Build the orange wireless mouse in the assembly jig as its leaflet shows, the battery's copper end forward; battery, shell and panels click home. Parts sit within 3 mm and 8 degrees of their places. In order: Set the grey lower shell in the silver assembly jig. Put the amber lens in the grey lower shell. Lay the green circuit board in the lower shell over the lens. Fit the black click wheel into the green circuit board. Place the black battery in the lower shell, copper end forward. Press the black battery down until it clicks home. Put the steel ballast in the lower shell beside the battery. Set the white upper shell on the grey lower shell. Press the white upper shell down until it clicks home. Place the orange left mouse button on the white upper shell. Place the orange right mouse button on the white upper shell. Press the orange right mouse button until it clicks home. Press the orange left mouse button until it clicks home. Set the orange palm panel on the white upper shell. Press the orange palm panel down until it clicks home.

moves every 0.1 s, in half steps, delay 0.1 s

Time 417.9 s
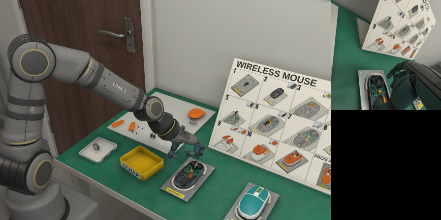C534 R513673456499600499600501502028t513511591i513568593m505536563e429579430

R517506654499550497500t500504499i500497498
R520508653501548498500t500501500
R521510654501546498500t500504499i500497499m500500498
R525510652501544498500t501500500i500499500m500500499
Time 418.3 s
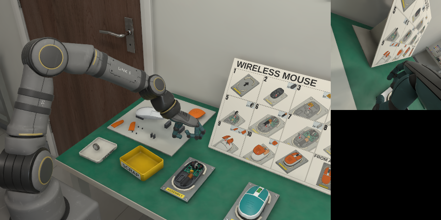C534 R516673476500600499598500480024t513514590i513565591m505536563e429586444

R528510652501542498500t500501500i500497500m500500499
R531510644503538499500t500499500i500500501m500500501
R528510634502534501500
R522508611502528501500
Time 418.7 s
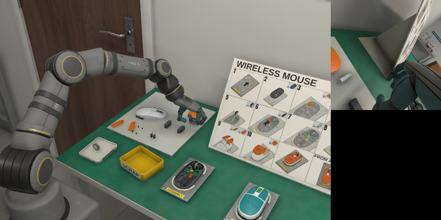C534 R520674498500600499591499459022t513515590i514563591m505536562e435602459

R517506586502522501500
R509504554
hold
R501498513
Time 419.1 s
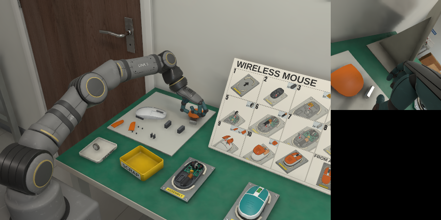C534 R522676511500600499586500448023t513514590i514563592m505536563e447623464

hold
R501498503
hold
hold
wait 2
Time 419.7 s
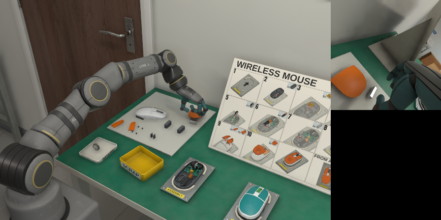C534 R522676512500600500586500449023t513514590i514563592m505536563e447624464

hold
R501498498
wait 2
R501516498500498500500
R500534500500494500500
R498546499500492500500
R500546500500492500500
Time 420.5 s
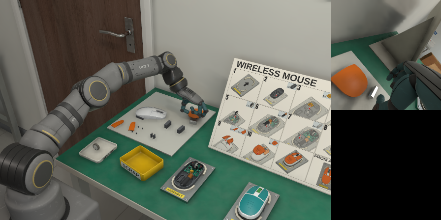C534 R523678512500600500586500450023t513514590i514563592m505536563e447624464

R500542500
R500536500
R500526500
hold
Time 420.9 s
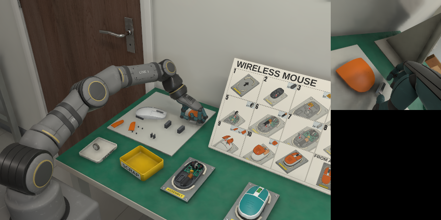C534 R522685512500600500588500452023t513514590i514563592m505536563e446625465

hold
R501502498t500502500i500497500
Rt501504500i501495500
Ri501495500
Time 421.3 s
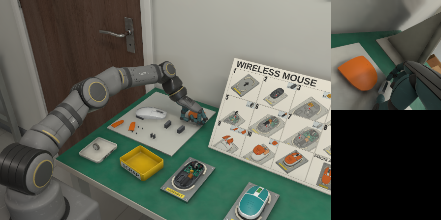C534 R522686512500600500588500452020t513516590i514561592m505536563e446625465

Rt501504500i501495500
Ri500495500
Rt500503500i500495500
Rt500503500i500495500
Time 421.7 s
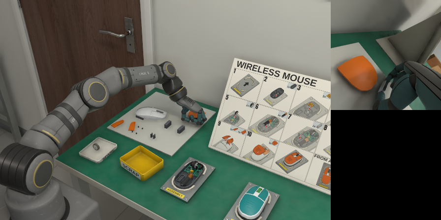C534 R522686512500600500588500452013t514520590i514556592m505536563e446625465

Rt500500499i500498499m500500499
Rt500502499i501497498m500500498
Rm500500497
Rt501504499i501495498
Rt500503499m500500497
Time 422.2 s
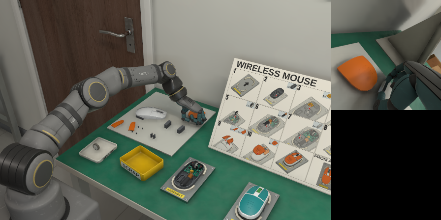C534 R522686512500600500588500452013t514520590i515555592m505536560e446625465

hold
Rm500500497
hold
hold
R500478500m500500498
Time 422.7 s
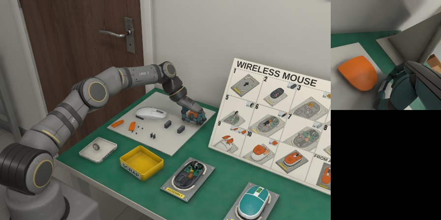C534 R522686512500600500588500452012t514521590i515555592m505536557e446625465

R501454498
R499432497501498498500
R500422490501494498500m500501499
R496432473504482501500
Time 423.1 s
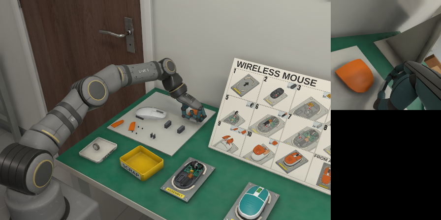C534 R522680512500600500588500452012t514521591i515555592m505536555e445621464

R491448448507470500500
R486468421511454502500
R479486399513442502500
R476498385515434503500
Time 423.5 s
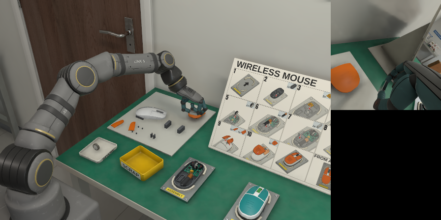C534 R522672507500600503593501463012t514521591i515555592m505537554e439608461

R473506378516430506500
R472510377514428507500
R472510377516428508500
R474506381513430509500
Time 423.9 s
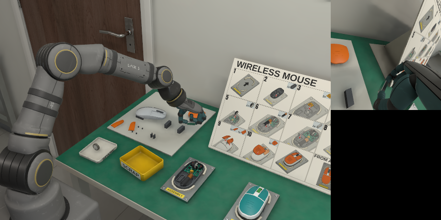C534 R519672490495599510600505497012t514521591i515555592m505537554e436589445

R476502385513430509500e536456353
R481498386512432508500e531472364
R481498386510430509500
R482498384511428512500
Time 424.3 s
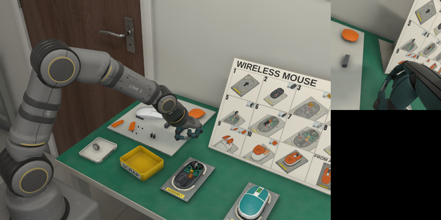C534 R514674473486598513594509532012t514521591i515555592m505537554e441581424

R482500384513426513500
R481500388512428515500
R482502394512432515500
R484510412508444513500
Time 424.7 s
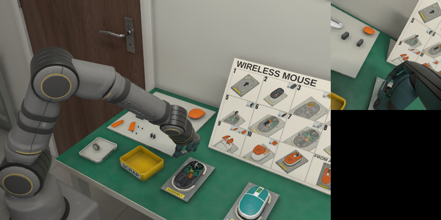C534 R511674453474596510573513567012t514521591i515555592m505537554e446581408

R487524433505458511500
R492526458503474507500
hold
hold
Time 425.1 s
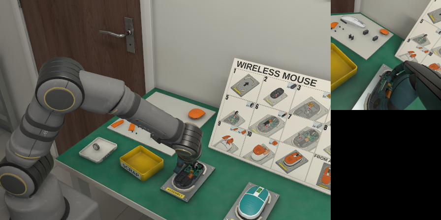C534 R509677443468594506556514582012t514521591i515555592m505537554e450584404

hold
R500502500
hold
hold
hold
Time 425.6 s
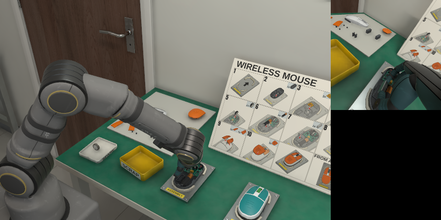C534 R509678442467594506555514583012t514521591i515555592m505537554e451584403

hold
R501500503
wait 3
R500512500497500498500
R500524500493500496500
R500530500
R500528500496500495500
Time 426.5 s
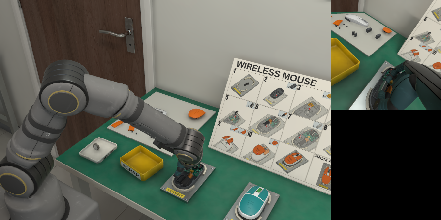C534 R509680442468595504555515582012t514521591i515555592m505537554e452584404

R500524500498500496500
R499520502
hold
R502508501
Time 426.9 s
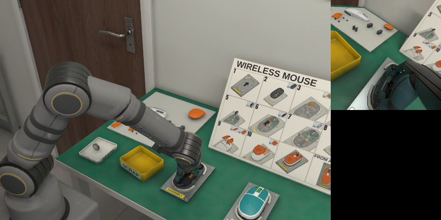C534 R509683442470595503555515582012t514521591i515555592m505537554e453585403

R504502501
hold
R506502502498500499500
R504502501497500493500
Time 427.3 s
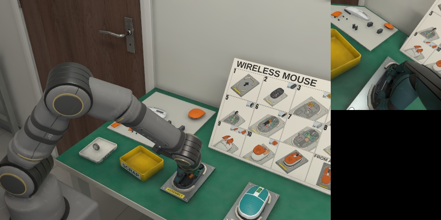C534 R509684442470595503555514582012t514521591i515555592m505537554e453585403

R503502502495500482500
R501502503493500471500
R498502503490500462500
R498502503489500459500
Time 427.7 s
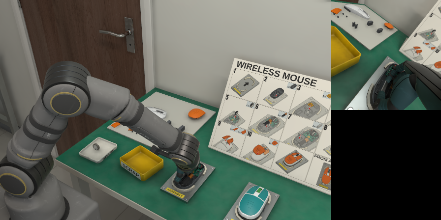C534 R509684442479598501556511582013t514521591i515555592m505537554e450583403

R499502502490500469500
hold
hold
hold
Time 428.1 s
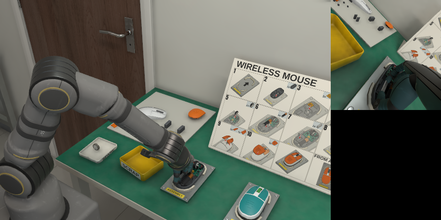C534 R509684442494600497557506582013t515521591i515555592m505537554e446581403

hold
hold
Rt499502499i500498499
Rt501500500i500499500
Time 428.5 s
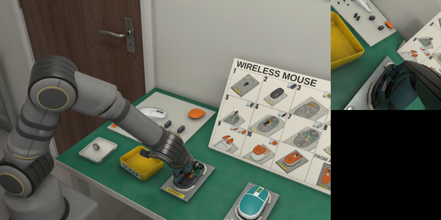C534 R509684442495600496557506582013t515521591i515555592m505537554e446581403

Rt500499500i500501500
Rt500498500i500502500
Rt499498500
hold
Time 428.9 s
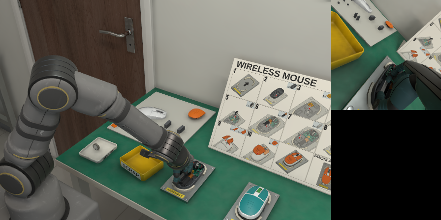C534 R510684442495600496557506582015t515519591i515556591m505537554e446581403

R499490502t499499500i500501500
R499474502
R499456502i500501500
R500442500t500501500i499502500m500500502
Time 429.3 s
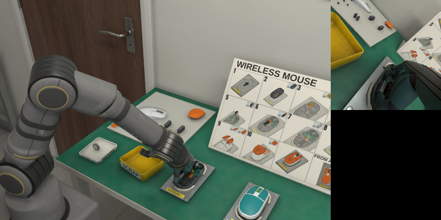C534 R510683442495600496557506582017t514518591i515557591m505537554e446581403

R500438500t500502499m500500505
R500442500m500499506
R502454501m500500505
R502470501m500500503
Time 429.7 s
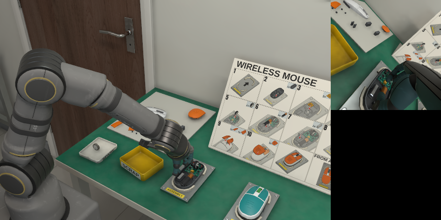C534 R509674442495600496557506582016t514519590i514559592m505537559e439578406

Rm500500502
hold
hold
R500500500
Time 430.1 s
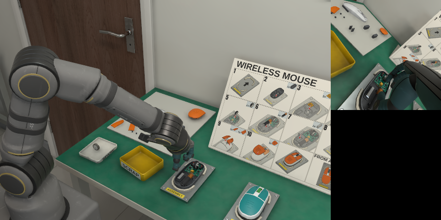C534 R510671442495600496557506582015t514520590i514559592m505537562e437577406

hold
hold
hold
hold
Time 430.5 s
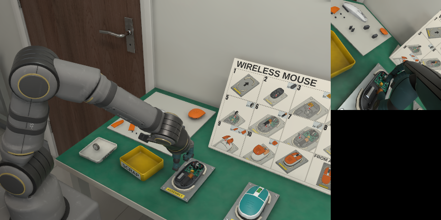C534 R509671442495600496557506582015t514520590i514559592m505537562e437577406

hold
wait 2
Rt500500501i500501502m500500501
Rt500495507i500507508m500501510
Rt500485513i501518513m499512529
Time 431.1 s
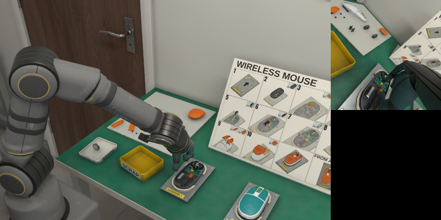C534 R509671442495600496557506582016t514519591i514560593m505537563e437577406

Rt502476513i502524511m498537541
Rt500475507i504520505m499549533
Rt498483501m500543515
Ri502506499m500523502
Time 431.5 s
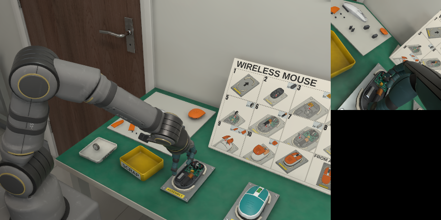C534 R509671442495600496557506582072t515495605i516585605m503574606e437577406

Rm500510499
hold
R497500512500498500500t500504501i500493501m500495500
R491500535501496498500i500495501m500495500
